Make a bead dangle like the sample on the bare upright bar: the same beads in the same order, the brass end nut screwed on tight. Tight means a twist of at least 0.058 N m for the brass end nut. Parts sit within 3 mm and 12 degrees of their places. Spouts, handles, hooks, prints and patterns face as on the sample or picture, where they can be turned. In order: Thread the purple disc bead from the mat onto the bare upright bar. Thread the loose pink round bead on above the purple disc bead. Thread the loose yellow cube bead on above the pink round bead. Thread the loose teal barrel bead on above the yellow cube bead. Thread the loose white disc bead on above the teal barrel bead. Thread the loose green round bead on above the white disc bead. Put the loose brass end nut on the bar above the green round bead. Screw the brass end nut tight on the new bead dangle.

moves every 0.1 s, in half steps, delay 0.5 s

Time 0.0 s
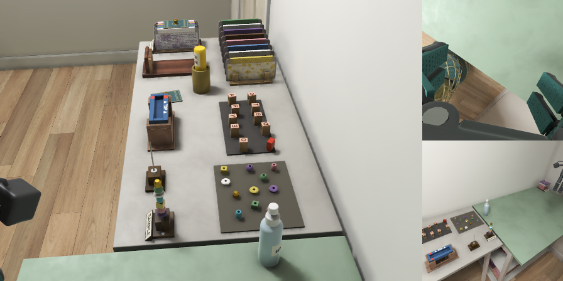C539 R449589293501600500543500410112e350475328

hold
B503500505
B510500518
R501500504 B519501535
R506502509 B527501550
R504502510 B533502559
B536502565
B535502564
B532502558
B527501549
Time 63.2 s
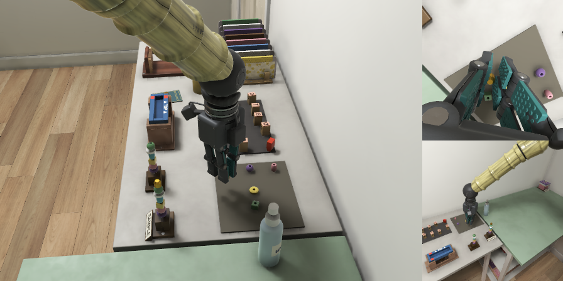C539 R499656419500600500565499576012e448519346

R435462511500424500500
R433464512499422501500
R433466512499422501500
R438472511501428501500
R442478509501438501500
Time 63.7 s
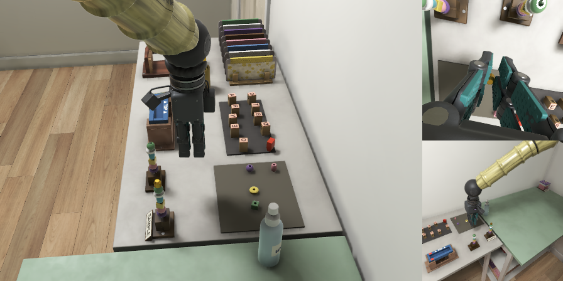C539 R483643421500600500496500600012e447513334

R456490507499456501500
R470500507499476501500
R486504506501490501500
R496502501
R499500499500500500500
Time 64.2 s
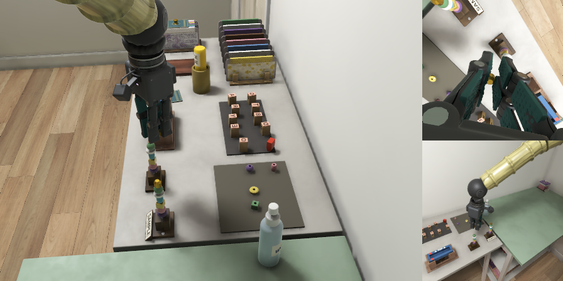C539 R468635424501600500437500578012e446511326

hold
hold
R500506503
R501514501
R500520503
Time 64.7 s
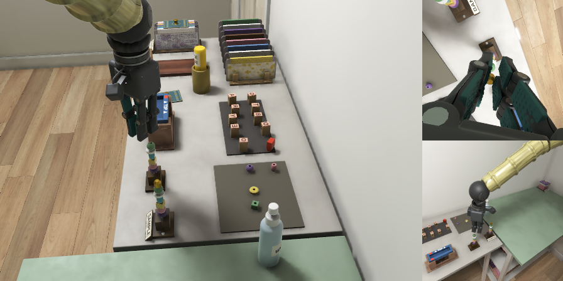C539 R461634425500600500421500562012e447512325

R500520503
R499516501
R500512500
R500512500e506510500
R500512500
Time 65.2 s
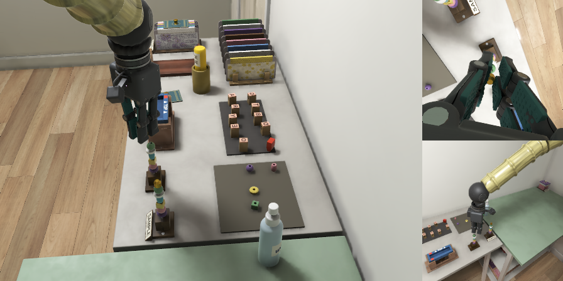C539 R461636425500600500421500562012e447513326

R499510501
R499506501
R497504500
hold
hold
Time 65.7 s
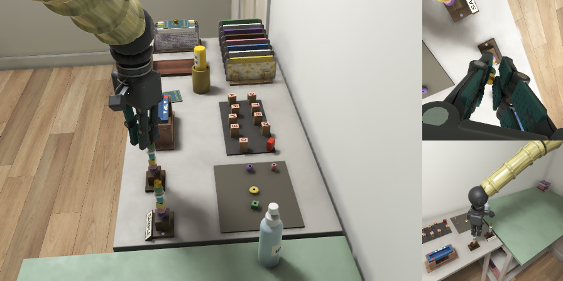C539 R461640426500600500421500562012e448515328

hold
R497502503500524500500
R496502504500554500500
R494502508500580500500
R494502511500598500500
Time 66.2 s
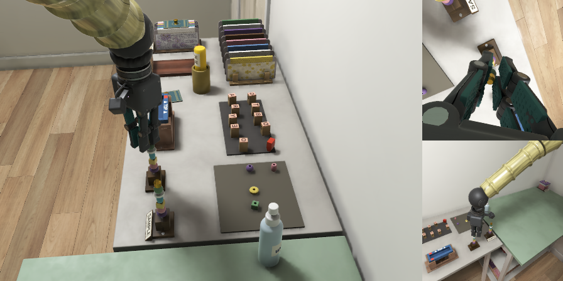C539 R461642426500600500421500562012e449515328

R494502511500606500500
R497502511500608500500
R501502513500608500500
R503502511499608501500
R506502511500608500500
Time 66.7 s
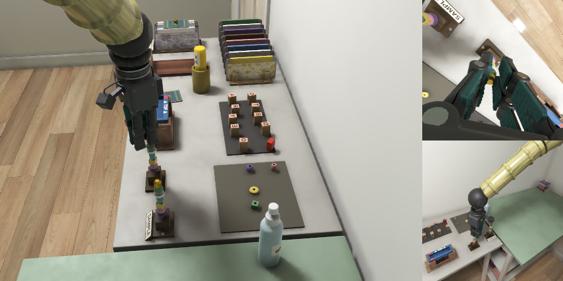C539 R460642427500600500456500590012e444511333

R506504509500606500500
R507504507500608500500
R510504504499608499500
R511504503497606500500
R510504502499608501500
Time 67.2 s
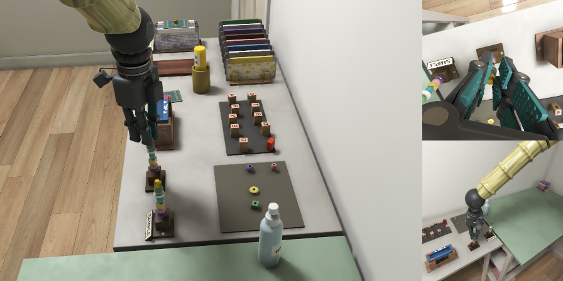C539 R460642430500600500553500585012e431500349

R510504499500608500500
R509504494500608500500
R507504493497608500500
R506506492497606500500
R504506490499608501500
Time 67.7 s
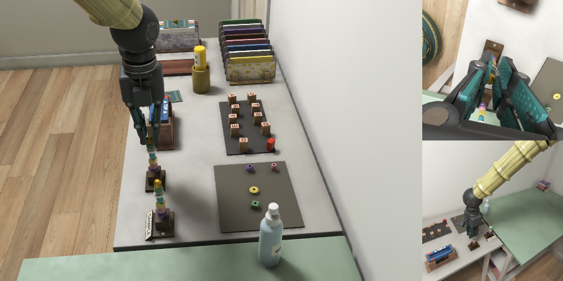C539 R463641431500600500600500500012e416495365

R503506489499608501500
R500506489499608501500
R497506489497608500500
R494506489497608500500
R493506490497606500500
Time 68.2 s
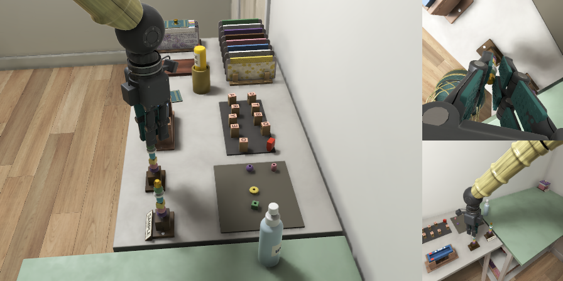C539 R465641430500600501561500421012e402495380

R493506490499600501500e469516536
R492506491499596501500e489504511
R490506493499594501500e499500501
R489506494499592501500e499498499
R489506497497584503500e507494490
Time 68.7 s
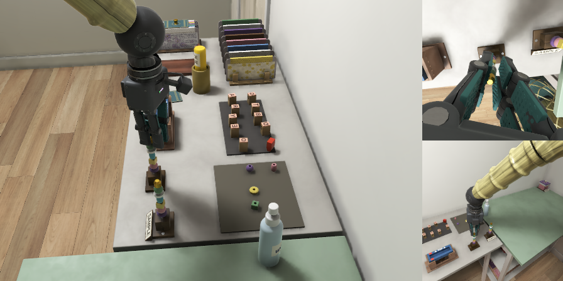C539 R466641427500600501465501406012e388498395

R489506497497572503500e516492482
R492506497500554503500e517490480
R493506499500526503500e514496489
hold
hold
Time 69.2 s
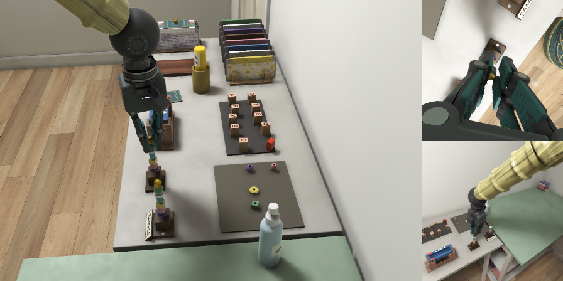C539 R464641425501600501402501478012e382499399

R497506500
R497506500499500501512
hold
hold
hold
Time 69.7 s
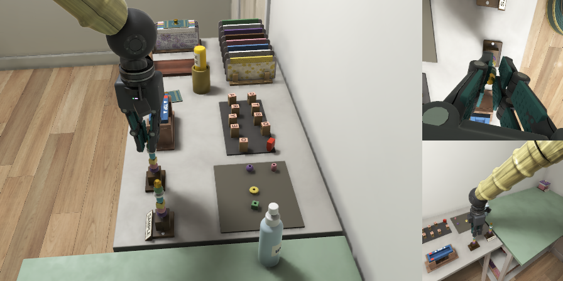C539 R463641425501600501401501510012e384497396

R501498499501490501500
R503498500501466501500
R506498500500440500500
R507498501500416500500
R510498504500400500500e563484438
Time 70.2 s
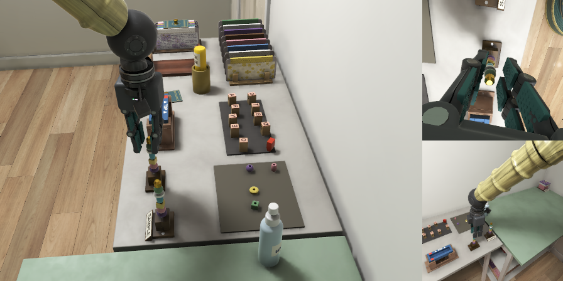C539 R462642425501600500401501511024e384498397

R510498507500392500500e568488436
R508500506501392501500e563494438
R506500509501392501500e560498441
R503498511501394499500e559502443
R503498511501394499500e557504444
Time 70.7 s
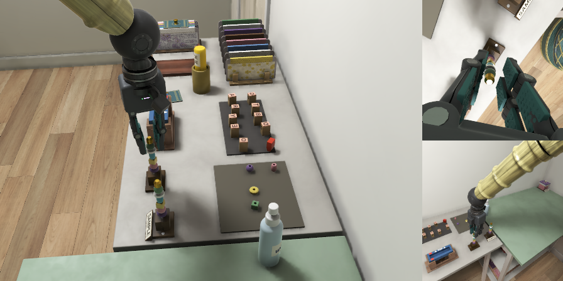C539 R463642425500600500405500470024e391495390

R501500510501394501500
R498500510501392501500
R496500510500392500500
R493498510501394499500
R489498508500394500500
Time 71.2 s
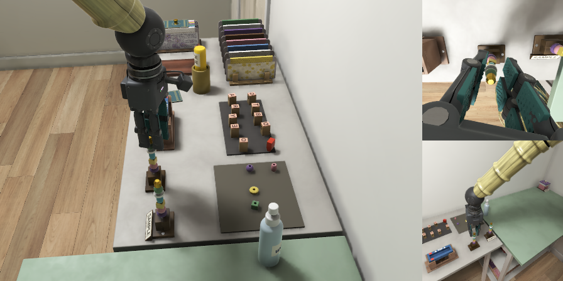C539 R465642428500600500476500403024e408494373

R489500506501394501500e559526443
R490500504501394501500e560532441
R490500501503394500500e554532444
R487500498500392500500e551534447
R487500498500392500500e550538448
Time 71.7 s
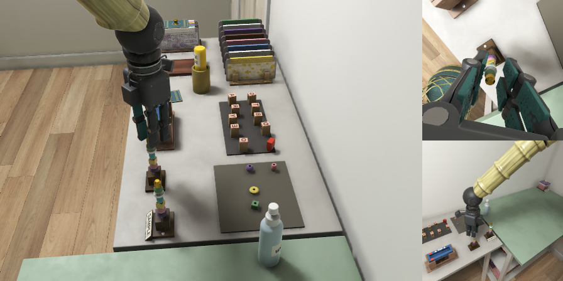C539 R465642431500600500576500435024e423497359

R490500496500392500500e547540448
R493500493501394501500
R492498491501394501500
R493498490501392499500
R496500490501392499500e537544455
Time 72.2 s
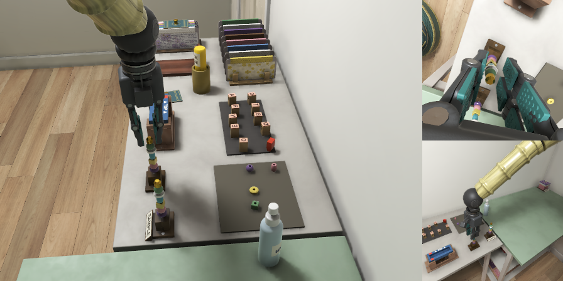C539 R462642431500600500598500521024e438505344

R499500490500394500500e537548455
R502500490500394500500
R503500489500392500500
R503500492500398500500
R503500494500418500500e520534475
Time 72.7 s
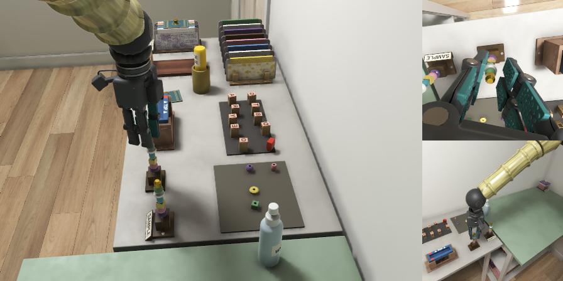C539 R460642429501600500524500597024e449516331

R504500496500444500476
R501500499500474500500
R499500501500492500500
hold
R497498500500510500500
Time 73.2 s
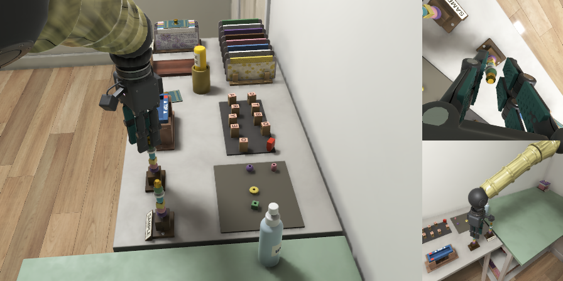C539 R460642426500600500434500575024e457527321

R496500501501534501500
R494500506501560501500
R491500508499584501500e484474524
R493500513499600501500e480468531
R496500513500606500500e474462534
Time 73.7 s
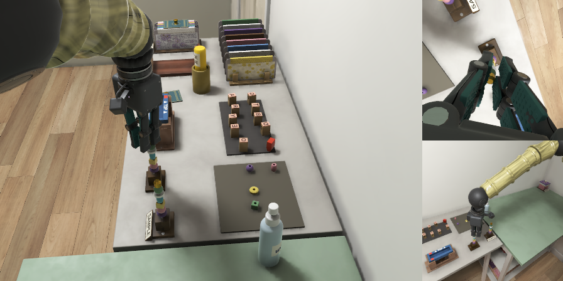C539 R461642426501600500421501561012e458530319

R498502513501608501500e473462535
R500502511503608500500e469460536
R503502511501608499500e466460539
R504502510500608500500
R507502510500608500500
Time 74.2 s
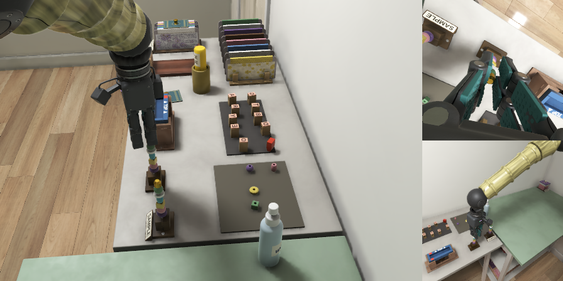C539 R460642428500600499481501598012e455524324

R510502507500608500500
R510502504499608499500e457464551
R508502503499606499500e454466551
R508504500499606499500
R510504499499608499500
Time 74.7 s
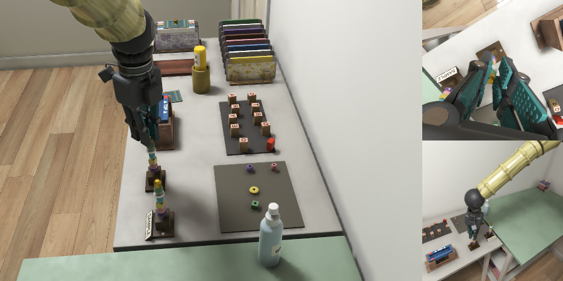C539 R461642430499600500573500568012e446513335

R510504496499608501500
R507504493499606501500
R506504492499608501500e449480553
R504504490497608500500e447482555
R502504490497608500500e446486556
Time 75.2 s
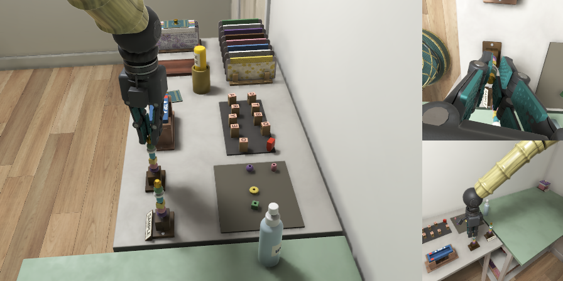C539 R463642431500600500599500484012e433503348

R500504489497608500500
R497504489497606500500
R494504489497606500500
R492504489497608500500
R490506490497608500500
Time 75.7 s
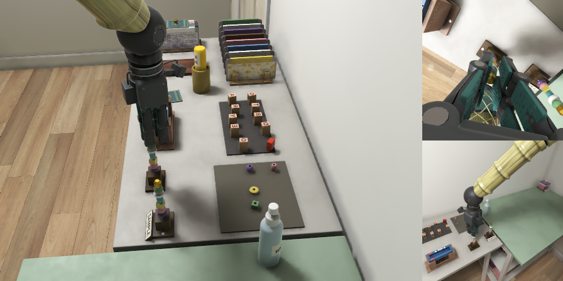C539 R466642429500600501538501408012e419496363

R489506491499608501500e441508563
R487506496499606501500e443512562
R487506496497600503500e443516559
R487506498496582501500e450518552
R490506498497556500500e464516538
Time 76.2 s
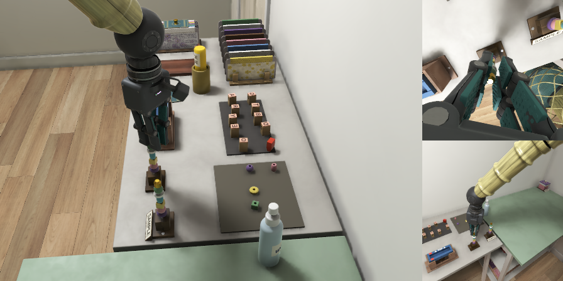C539 R465642427500600501442501419012e403494378

R493506499499526501500
hold
hold
R497506500497498503512
hold
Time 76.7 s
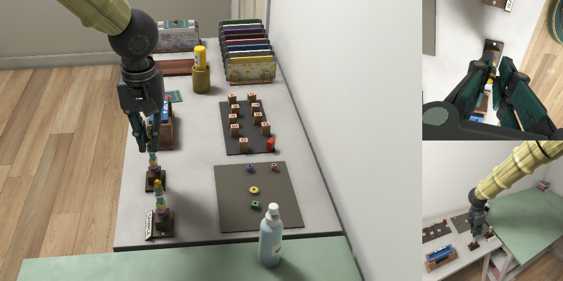C539 R463642425501600501400501504012e388496393

R496506501499498501500
R497500500
R499498499500490500500
R501498499500468500500
R506498500500442500500
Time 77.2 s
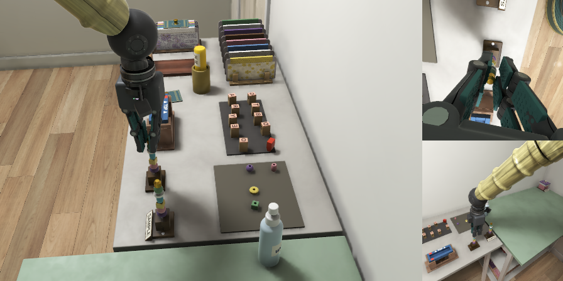C539 R463642425501600501401501511014e386497395

R510498502501416501500
R510498504501398501500
R508498506500392500500
R507498507500392500500
R506498509503394500500
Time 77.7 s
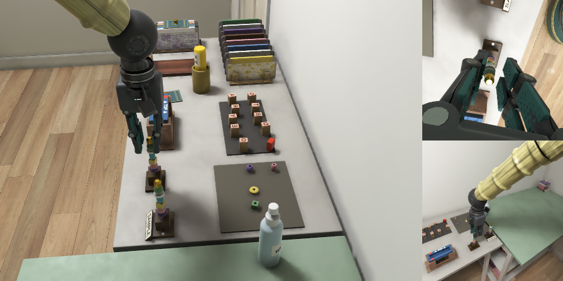C539 R463642425500600500400500494025e388497393

R504500510503394500500e566502436
R503500511500394500500e563506441
R500500511500392500500e558510445
R497498511500392500500e557514444
R496500510501394501500e557516444
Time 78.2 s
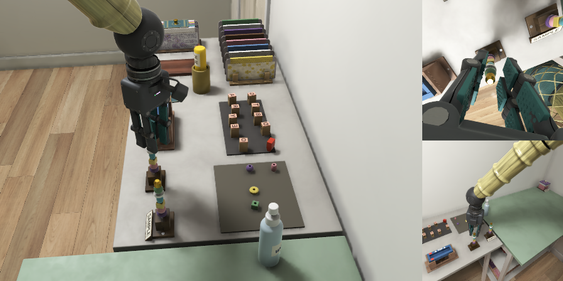C539 R465642427500600500448500415024e402494379

R494500508501394501500e556520445
R491500508503392500500e554522447
R490500507501392499500e553526445
R489498503500394500500
R487500501500394500500
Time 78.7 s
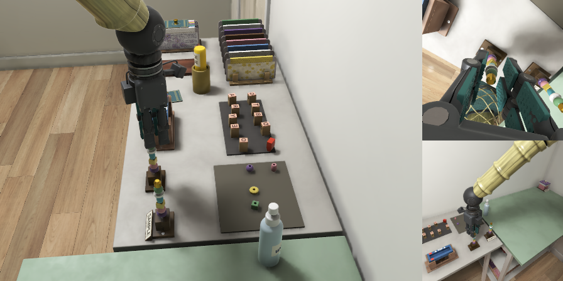C539 R465642430500600500545500411025e418496364

R489500500501394501500
R489500497501394501500
R490498496500392500500e549540447
R490500493500392500500
R493500493501394501500
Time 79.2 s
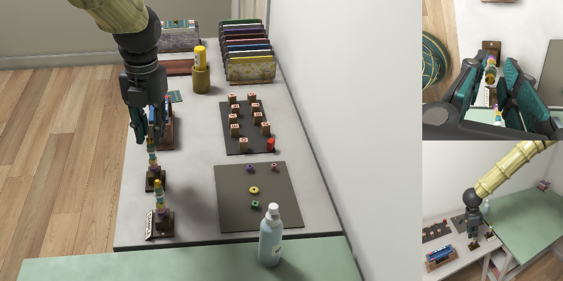C539 R463642431500600500600500491025e433502349

R494500491501392501500
R494500489500392500500e536544454
R497500489501392499500e534544455
R500500489501394501500e530542459
R504500490500394500500e527542465
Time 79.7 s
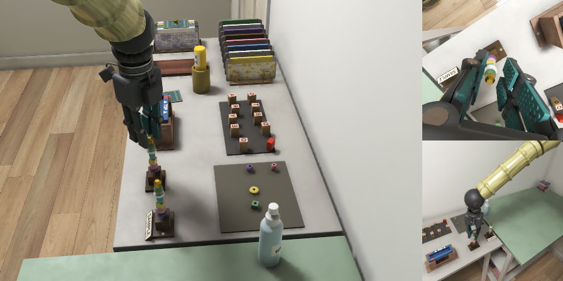C539 R460642430500600500561500579024e446512336

R504500490500400500500
R504500493500418500500
R503498497500442500476
R500500500500472500500
hold
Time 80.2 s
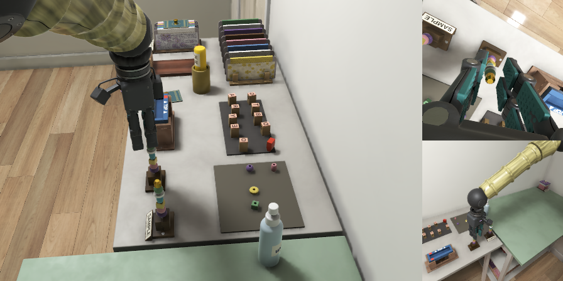C539 R460642427500600500465500594025e455524324

hold
R499500501500510500500
R497500503500532500500e497494506
R494500506500560500500
R493500507500586500500
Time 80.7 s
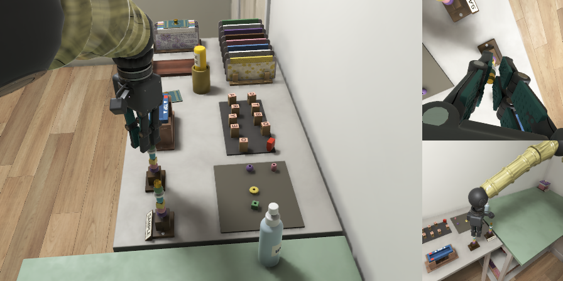C539 R461642426500600500421500562013e459530319

R493502510500602500500e479464530
R496502513500606500500e476464532
R498502513500606500500e473462535
R501502513500608500500e470462538
R503502511500608500500
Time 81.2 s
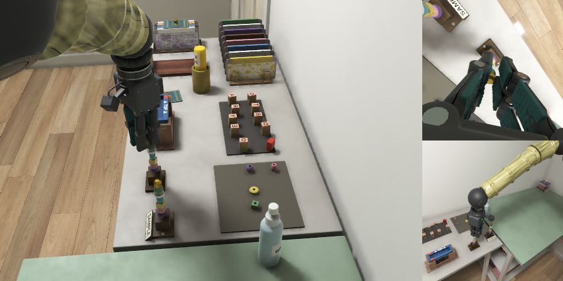C539 R460642427500600500445500583012e458528320

R504504510500608500500
R506504509501608499500
R508504506500608500500e460462545
R510504504500608500500e460466545
R511504503500608500500e456466549
